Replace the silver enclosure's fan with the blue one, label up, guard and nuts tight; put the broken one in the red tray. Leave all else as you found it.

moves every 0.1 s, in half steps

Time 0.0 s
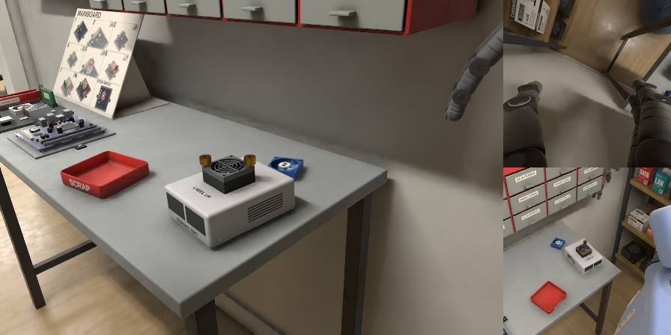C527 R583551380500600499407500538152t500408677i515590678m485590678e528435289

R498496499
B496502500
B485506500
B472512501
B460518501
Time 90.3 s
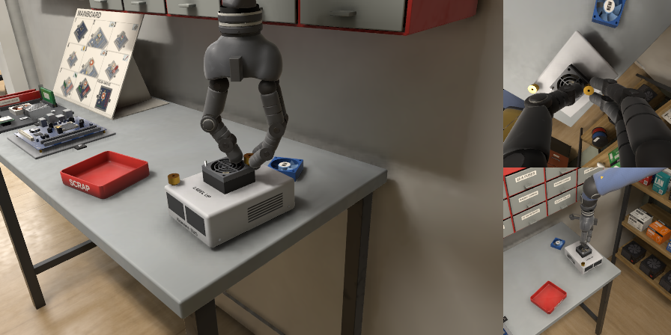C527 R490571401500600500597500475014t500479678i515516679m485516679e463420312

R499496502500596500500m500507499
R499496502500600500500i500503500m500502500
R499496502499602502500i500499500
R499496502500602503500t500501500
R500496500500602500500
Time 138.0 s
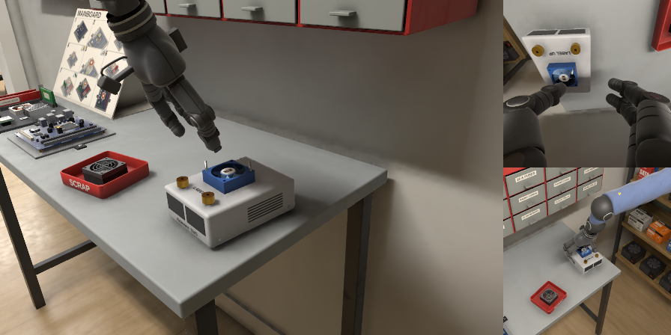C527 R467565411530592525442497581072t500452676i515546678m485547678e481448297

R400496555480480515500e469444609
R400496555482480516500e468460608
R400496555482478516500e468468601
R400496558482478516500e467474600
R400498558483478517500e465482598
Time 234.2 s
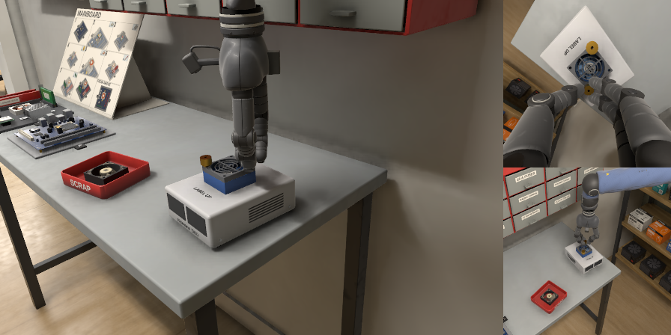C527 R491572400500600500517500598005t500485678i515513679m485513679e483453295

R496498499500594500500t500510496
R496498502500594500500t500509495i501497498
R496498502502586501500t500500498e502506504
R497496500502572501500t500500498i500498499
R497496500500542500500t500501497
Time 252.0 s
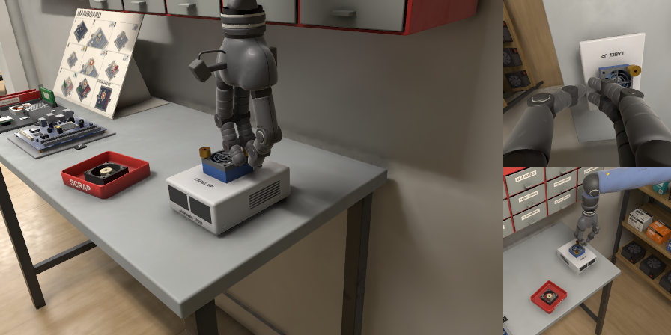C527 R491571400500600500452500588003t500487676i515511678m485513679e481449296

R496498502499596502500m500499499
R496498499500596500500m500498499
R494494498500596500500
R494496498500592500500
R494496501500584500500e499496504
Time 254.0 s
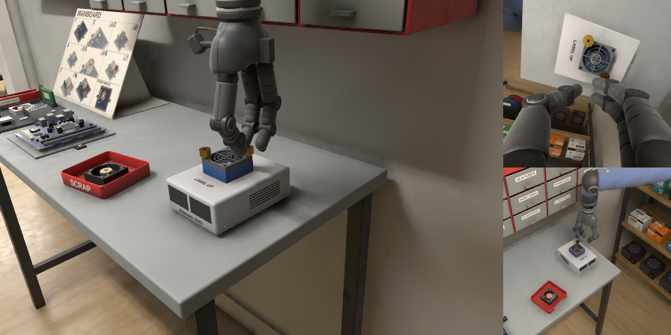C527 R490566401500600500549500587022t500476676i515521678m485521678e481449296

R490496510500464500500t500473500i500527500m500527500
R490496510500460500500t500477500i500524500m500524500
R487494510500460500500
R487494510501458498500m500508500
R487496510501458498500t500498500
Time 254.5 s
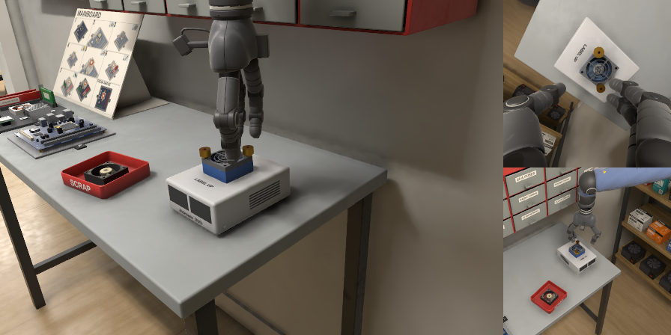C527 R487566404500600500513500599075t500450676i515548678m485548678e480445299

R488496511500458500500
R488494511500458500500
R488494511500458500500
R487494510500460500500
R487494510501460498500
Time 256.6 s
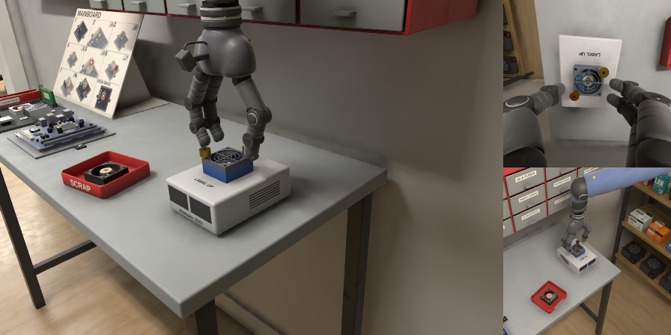C527 R483571412499600499429500571076t500450677i515548678m485548678e475437311

R497524497
R497522497
R498522499
R497520500
R497510500
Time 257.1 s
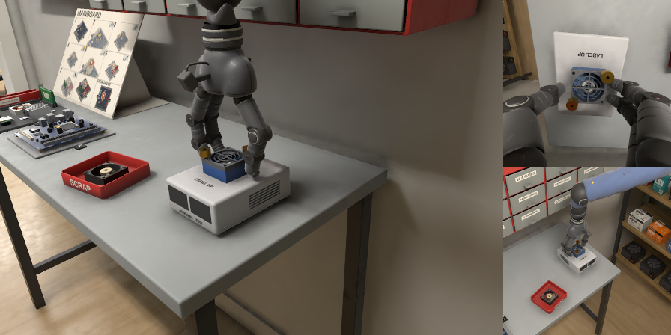C527 R483578411499600499429500571076t500450677i515549678m485548678e476440313

hold
hold
Rt500512500i500490500m500489500
R498498499i500489500
Ri500489500m500489500
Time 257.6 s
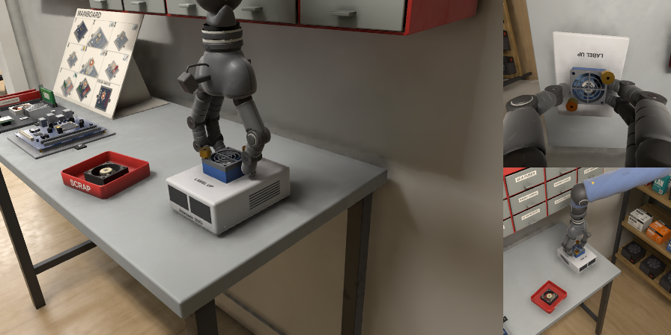C527 R483578411500600500429500571059t500460677i515541678m485541678e477441313

Ri500492500m500492500
Rt500502500i500489499m500488499
Rt500504500i500488498m500487498
Rt500506499i500486497m500486497
Rt500508499i500486497m500486497
Rt500510498
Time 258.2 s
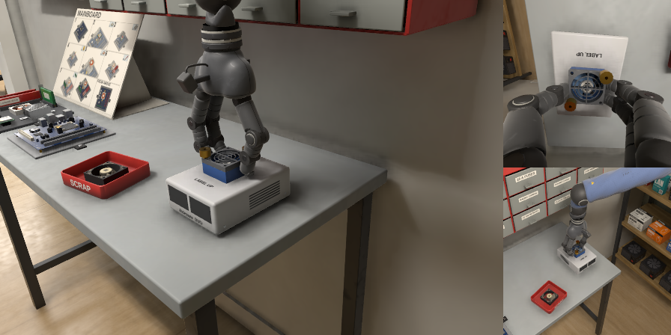C527 R482578412500600500429500571055t500460677i515538678m485537679e477441313

Rt500512498i500486497m500486497
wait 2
R501496493
R500496490500502500500t500503499i500495499m500495499
R500496487t500504499i500492498m500492498
R500496487500502500500t500505499i500488498m500489498
R499496489t500507498i500486497m500486497
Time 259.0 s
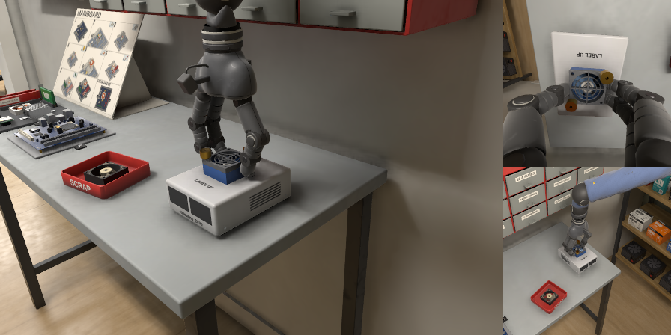C527 R483578410499600500430500572056t500460677i515538678m485538679e477441312

R499496489500504500500t500508498
R497496487t500510498i500486497m500486497
R499496486
R499496486498502499500e506512492
R497496487498504499500
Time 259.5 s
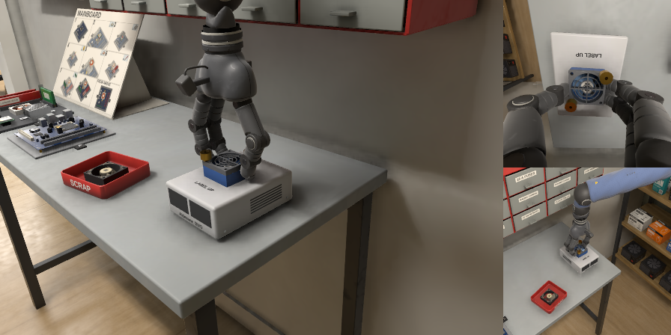C527 R483578408500600500432500573055t500460677i515537678m485538678e478442309

R497496487500504500500
R497496487
R497496487500502500500
R497496487500504500500
R497496487
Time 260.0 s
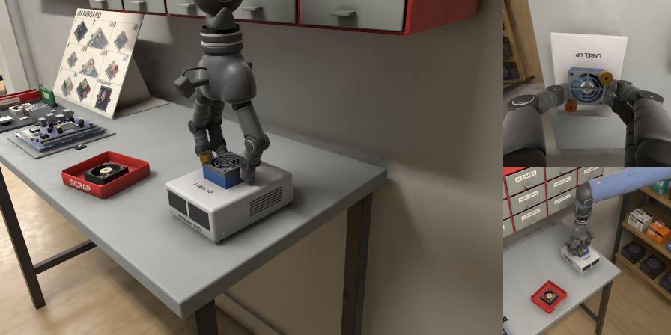C527 R483578406500600500434500575055t500460677i515537678m485538678e478443307

R497496487
R497496487498504499500
R499496489
R499496489
R499496486500504500500
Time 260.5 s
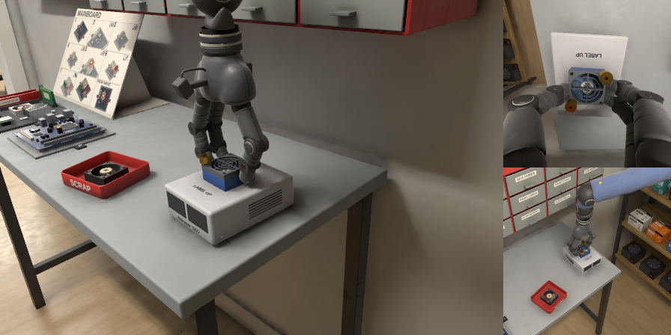C527 R483578405500600500435500576055t500460677i515537678m485538678e479443305

R499496486
R499496489
R498496490499502502500
hold
Rt500502500i500496500m500496500
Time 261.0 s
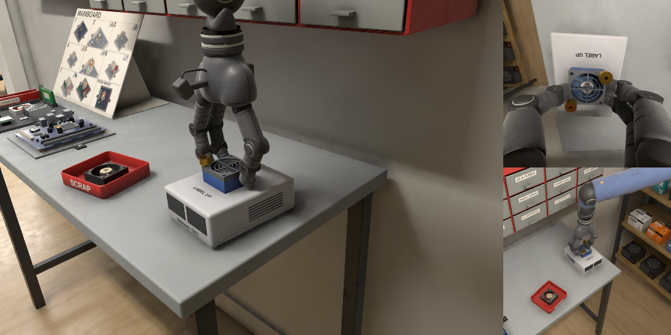C527 R483578403500600500436500577055t500460677i515538678m485538678e479444303

Rt500504500i500494499m500493499
R497496497t500506500i500491499m500491499
Rt500509499i500488498m500487497
Rt500511498i500487497m500486497
Rt500513498i500486497m500486497
Rt500511498i500490498m500490498
Rt500504500i500497500m500497500
Rt500499500i500501500m500501500
Rt500498500i500503500m500503500
Rt500497500i500504500m500504500
Rt500496500i500504500m500504500
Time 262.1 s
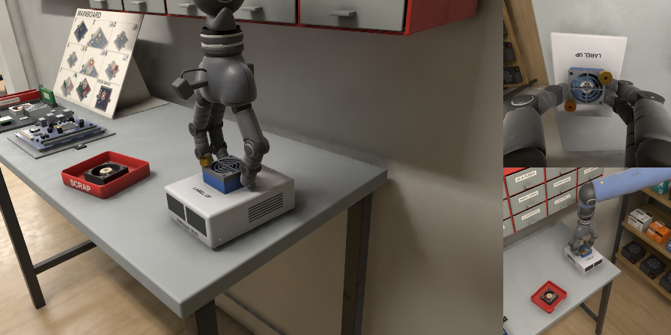C527 R483578403500600500436500577061t500457677i515540679m485540679e479444303

Rt500495500i500505500m500505500
Rt500498499m500504499
hold
Ri500501499
hold
hold
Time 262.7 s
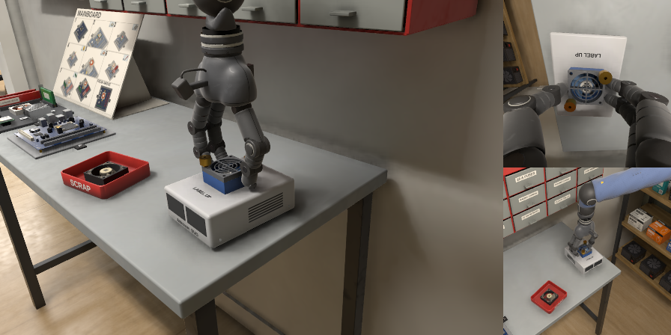C527 R483578403499600500436500577068t500454677i515544678m485544678e479444303

R498480499
R498460499501498498500
R503440497501490498500
R509436495500480500500
R522456492498462499500
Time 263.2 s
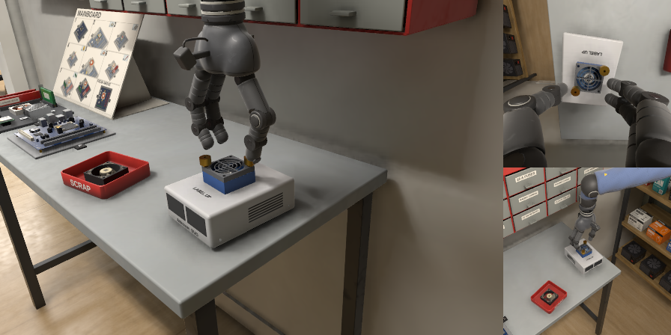C527 R485566402500600501428499569068t500454677i515544678m485545678e477439300

R535484490498446499500
R530498491500452500500
R519498493500466500500
R509496495498482499500
hold
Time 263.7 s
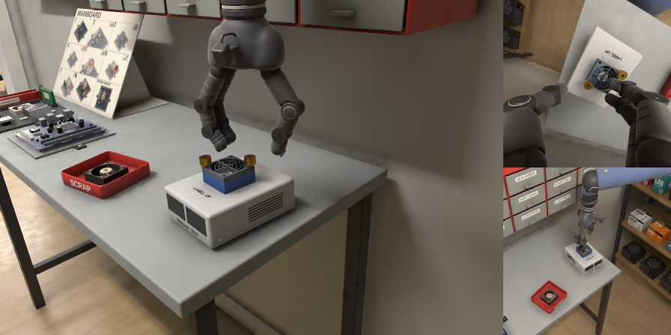C527 R491566400500600500409500543068t500454677i515544678m485545678e475436300

hold
hold
hold
R497500500t500508500i500492500m500492500
R497502500t500512500i500488500m500488500
R497504497t500512500i500488500m500488500
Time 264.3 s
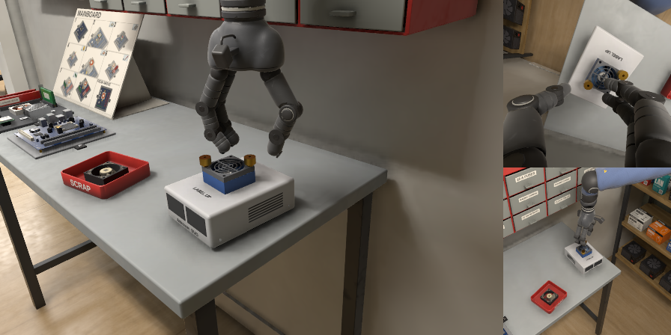C527 R491567401500600499410500543052t500462677i515536678m485537678e475436300

R497504497t500512500i500488500m500488500
R497504497t500512500i500488500m500488500
R498504499t500501500i500499500m500499500
R498504499t500506498i500496499m500495499
R498504499t500504500i500496500m500495500
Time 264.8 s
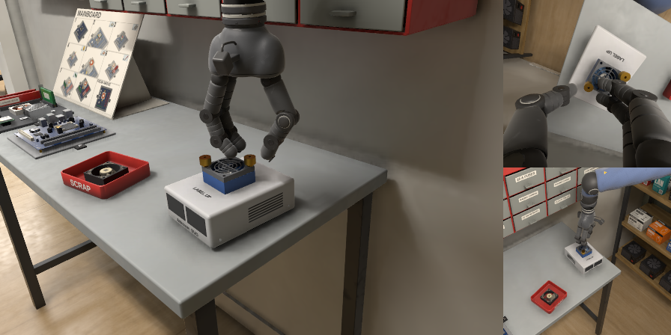C527 R491569400500600499410500543032t500473676i515527678m485527678e476437300

R498504499503500500500t500507499i500495499m500495499
R498504499t500509497i500493498m500493498
R497504497t500499500i500500501m500500501
R497504497t500503500i500497500m500497500
R498504499t500496502i500501501m500501501
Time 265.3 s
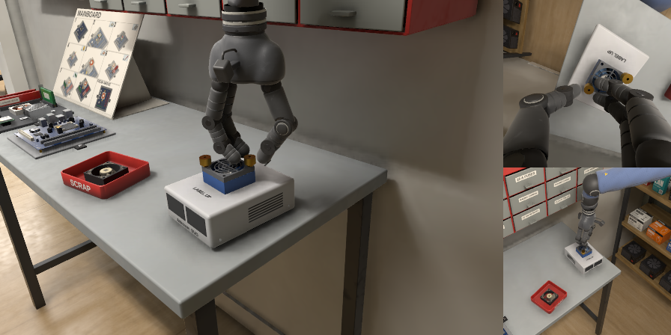C527 R491571400500600500410500543020t500479675i515521678m485521678e476439300

R498504499t500502500i500498499m500498499
Rt500498501i500501500m500501500
Ri500501501
R497496500t500498501i500501501m500501501
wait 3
Rt500507500i500495501m500495501
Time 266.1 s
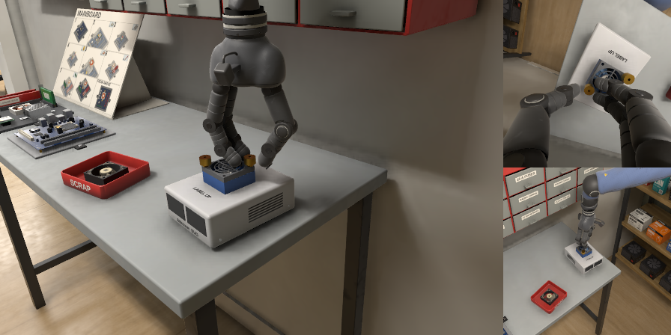C527 R492572400500600501410500543022t500477677i515522678m485522678e477439300

hold
Rt500507500
Rt500504500i500495501m500494500
Rt500504500i500495501m500493499
Rt500506499
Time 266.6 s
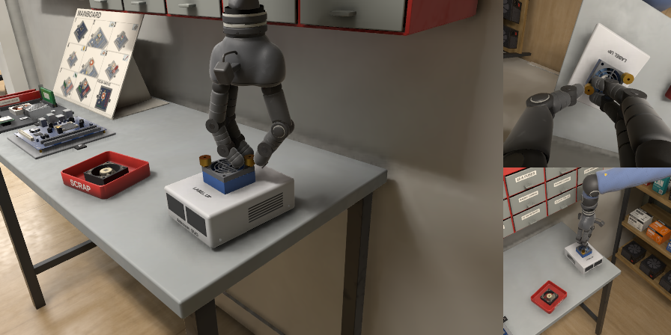C527 R492571400500600501410499543010t500484677i515517680m485514679e477439300

Rt500508498i500493499m500493498
Rt500510497m500491497
Rt500512496m500491497
Rt500512495m500490496
Rt500512494m500490496
hold
R496498499498504499500
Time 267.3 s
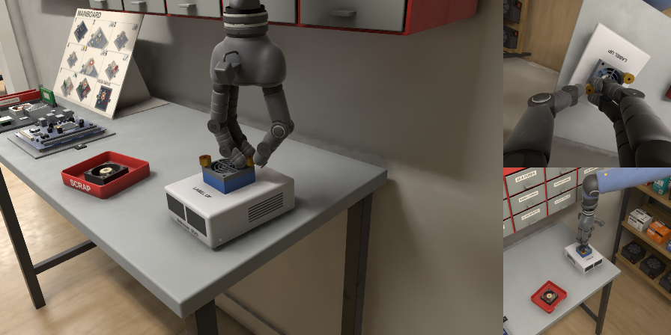C527 R492571400500600500410499543005t500486677i515514680m485512679e477439300

R496498499498520499500
R496498499500536500500
R496498499501544498500
R496498499501544498500
R496498499500528500500
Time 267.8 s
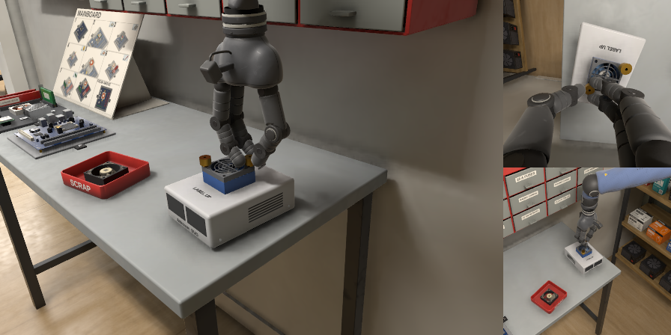C527 R492572400500600500427500568004t500486677i515513680m485512678e478441299

hold
hold
hold
hold
R497498500500520500500
R496498499500540500500
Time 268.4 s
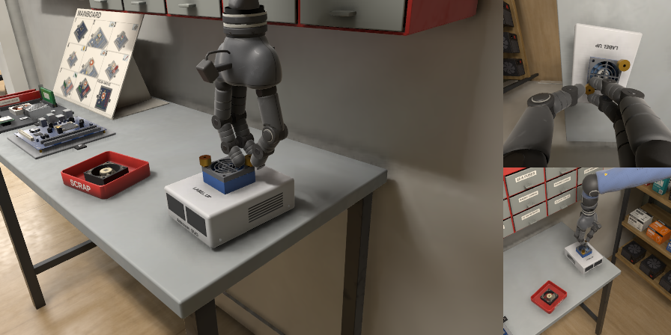C527 R492572400500600500434500575004t500486677i515513680m485511678e478442299

R496498499501546498500
R496498499501544498500
R497498500500528500500
hold
hold
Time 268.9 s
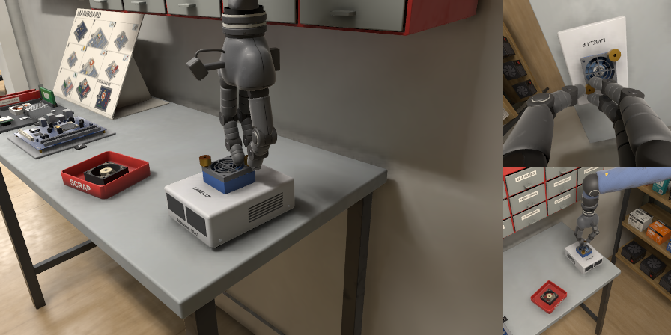C527 R491572400500600500458500591004t500486677i515513680m485511678e479444298

hold
hold
R497498500500520500500
R496498502500540500500
R497498500500546497500
R497498500500544497500
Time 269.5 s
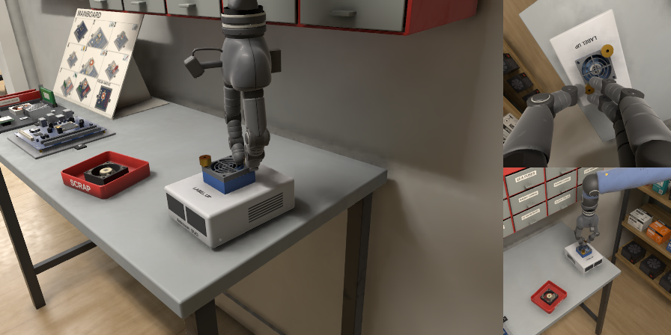C527 R491572400500600500480500598004t500485677i515513680m485511678e480446298

R497498500500528500500
Rt500501500m500499500
Rt500502500
Rt500503499
Rt500505498i500498499m500498499
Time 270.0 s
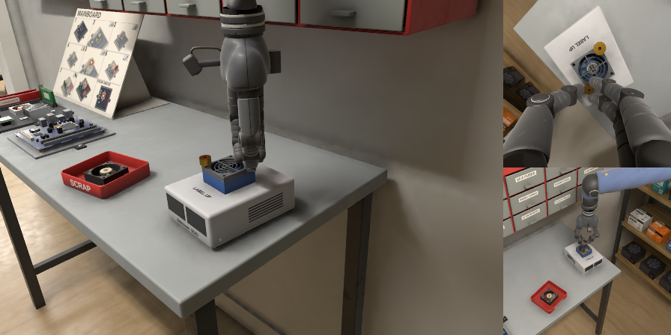C527 R491572400500600500492500600006t500484677i515513680m485511678e480446297

Rt500508497m500497499
Rt500509496m500496498
hold
R497498500500504500500
R497498500500520500500
R497498500500536500500t500502500m500499500
R497498500500544500500t500503499m500498499
R497498500500544500500t500505499m500497500
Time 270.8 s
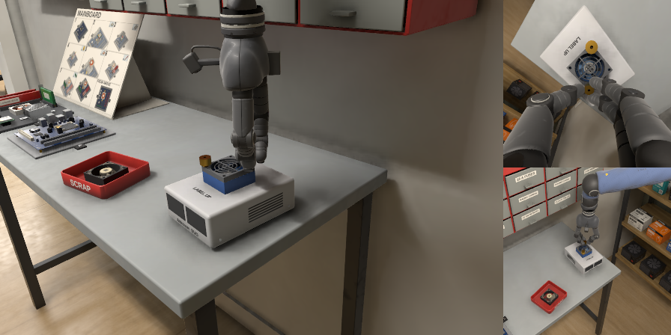C527 R491572400500600500514500599006t500484677i515513679m485512678e481448297

R497498500500528500500t500507497m500496499
Rt500509497m500495499
R498498499t500510496
hold
hold
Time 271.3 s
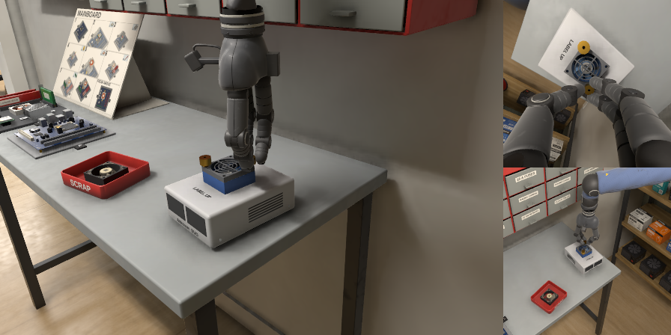C527 R491572400500600500526500596005t500485677i515513680m485511679e481449297

R497498500501520498500e506514499
R497498500501540498500
R497498500500546500500
R497498500500544500500
R497498500500528500500
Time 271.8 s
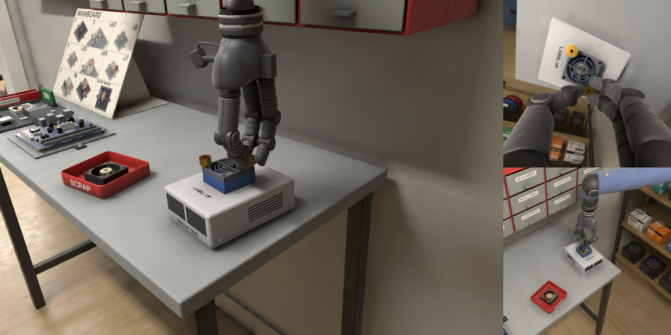C527 R490572400500600500554500584005t500485677i515513679m485511679e482451296

hold
hold
hold
hold
R500496500500520500500
R497496500500540500500
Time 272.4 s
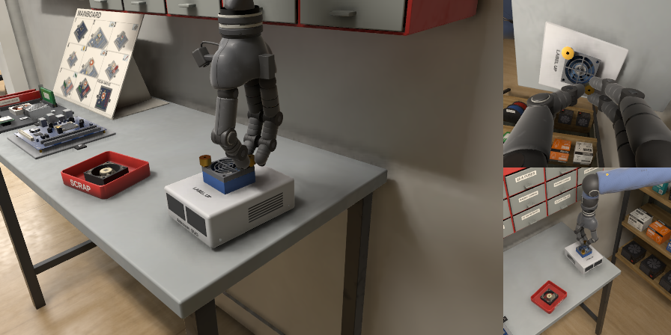C527 R490572400500600500562500578005t500485677i515513680m485511679e482451296

R497498500500546500500
R499498502500544500500
R499496502500528500500
hold
R498498499
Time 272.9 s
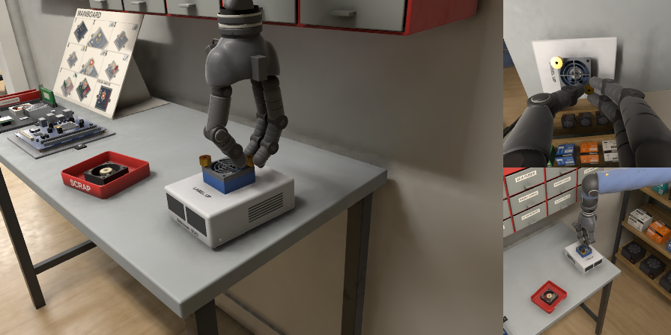C527 R490572400500600500582500557005t500485677i515513680m485511679e483452296

hold
hold
Rt500501499i500498499m500499499
R500496500t500501500i500499500m500499500
Rt500499500i500501500m500501500
R498496499500496500500t500499500i500503500m500502500
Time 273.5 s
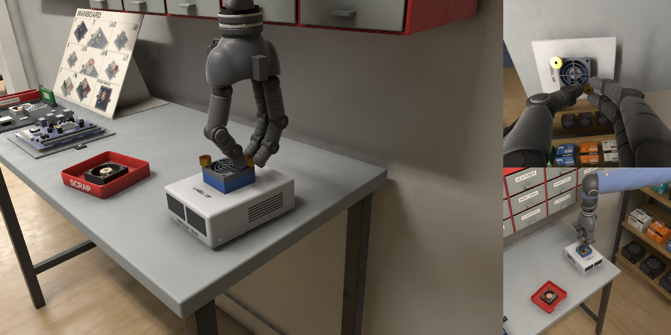C527 R490572400500600500582500557007t500483678i515513680m485511679e483452296

R497496497500474500500t500498499i500504500m500504500e503506500
R497496497500448500500t500497499i500505500m500505500
R498496499500426497500t500492499i500509499m500512500
R498496499500410497500t500495500i500506499m500512500
R498494499500404500500m500506500
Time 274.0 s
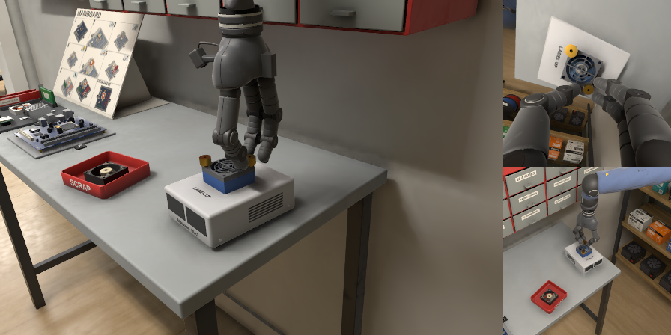C527 R490572400500600500542500591023t500476677i515522679m485521679e482450297

R500496497500404500500i500500499
R501498498501404498500t500501500e495490506
R501498498501404498500m500498500
R500498500500404500500
R499496502498406499500
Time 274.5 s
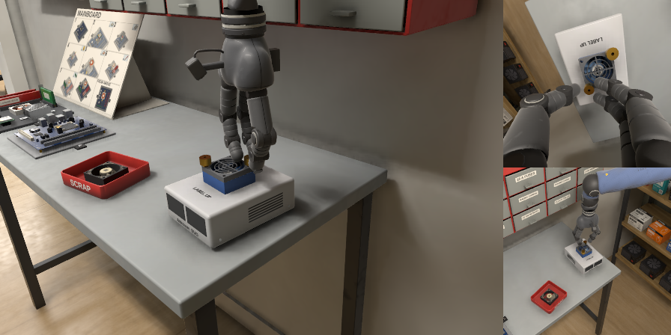C527 R491572400499600500455500589023t500477677i515522678m485522679e479444298

R499496502500418497500
R498496499501436498500
R500498497500464500500
R498496499500488500500
hold
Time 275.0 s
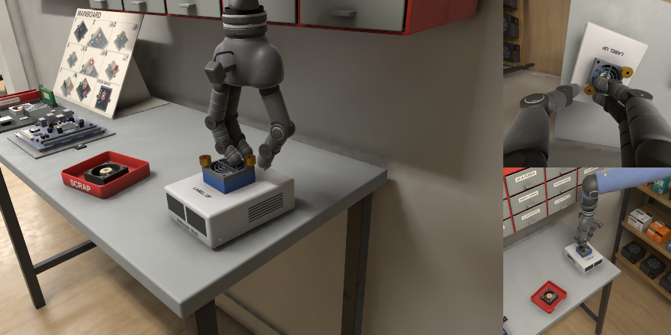C527 R492572400500600500418500558023t500477677i515522678m485522679e477440300

hold
Rt500508500i500495501m500495501
hold
Rt500508500m500494500
Ri500494500m500493499
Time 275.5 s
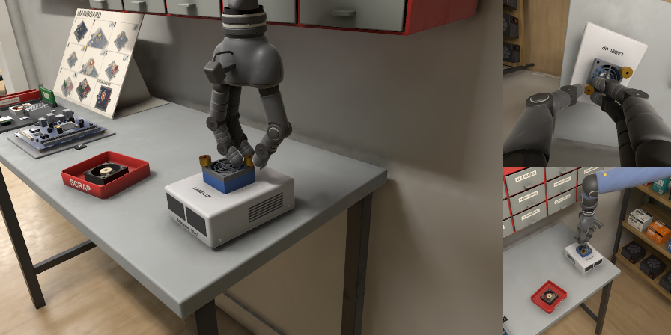C527 R491572400500600500419500558011t500484677i515517679m485516679e477440300

Rt500504499i500493499m500493498
Rt500505499m500494499
Rt500507498i500495499m500492498
Rt500508497i500493498m500492497
Rt500509497i500492498m500490497
Rt500510496i500491498m500490496
Rt500510495i500491497m500489496
Rt500511494i500490496
R498498499500502500500
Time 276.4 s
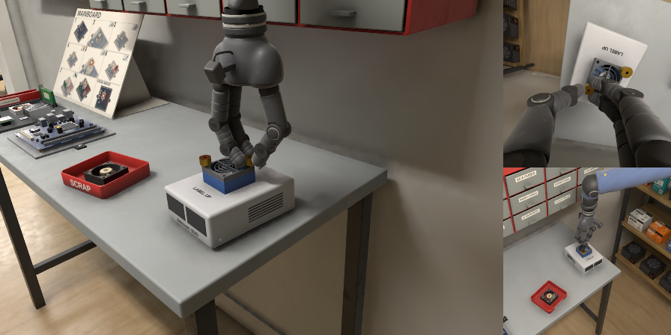C527 R491572400500600500419500558005t500485677i515512679m485512679e477440300

R498496499500520500500
R498496499500538500500
R497496497501544498500t500502501i500499499m500497499
R497496497501542498500m500496498
R498496499500528500500t500504501m500495497
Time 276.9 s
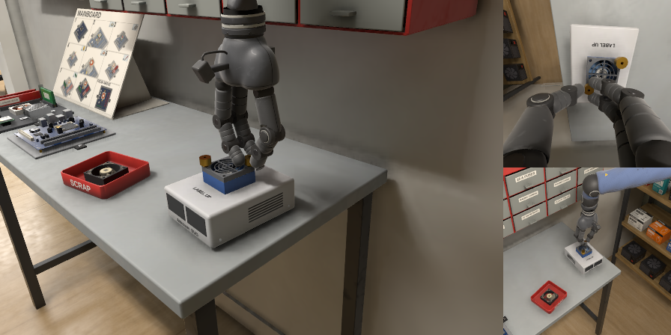C527 R491572400500600500440500580006t500484678i515512679m485512679e478443298

Rt500506499
Rt500507498m500493497
Rt500507496m500492497
hold
hold
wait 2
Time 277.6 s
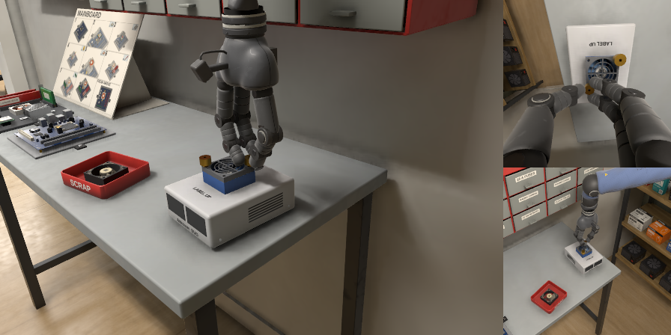C527 R491572400500600500443500582005t500485677i515513679m485512678e478443299

R497496497500520500500
R497496497500538500500
R496496499500546500500
R496496499500544500500t500501500m500498500
R497496500500528500500t500502499i500498499m500497499
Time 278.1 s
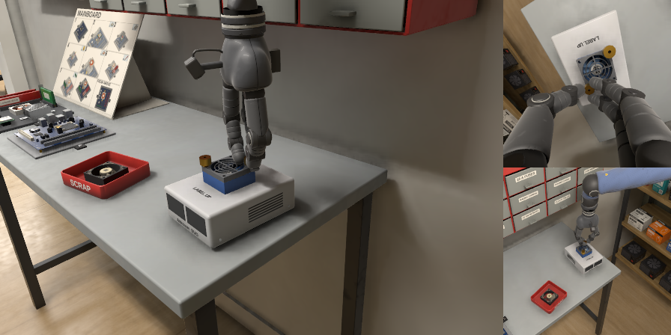C527 R491572400500600500473500596006t500485677i515513679m485512679e479445298

Rm500495499
Rt500504498i500499499m500493498
Rt500506497m500492498
Rt500508496m500492497
hold
hold
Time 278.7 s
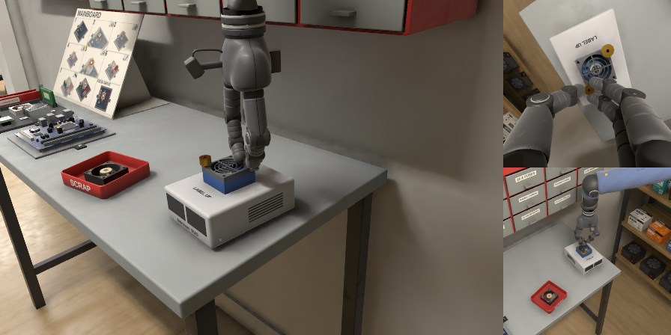C527 R491572400500600500475500597004t500485676i515513678m485510678e480445298

R496496499500520500500
R496496499500538500500
R496496499500546500500t500501500m500500499e511522496
R496496499500544500500t500502501m500501499
R498496499500528500500t500503501
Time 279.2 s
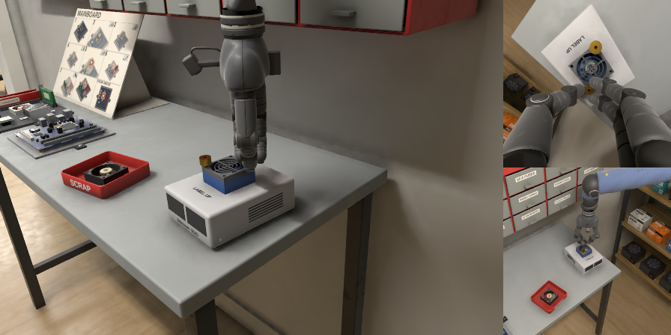C527 R491572400500600500505500600006t500484677i515513678m485512678e481448297

Rt500505500m500499499
Rt500507499i500499499m500497499
Rt500507497m500495499
hold
hold
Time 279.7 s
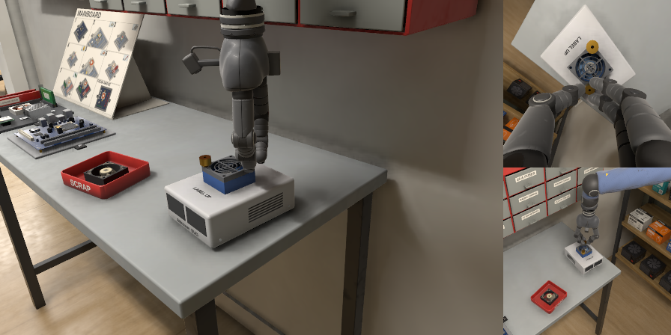C527 R491572400500600500510500600005t500486678i515514678m485512678e481449297

R497496500501518498500
R497496500500538500500
R497496500500546500500
R497496500500544500500
R499496502502528501500
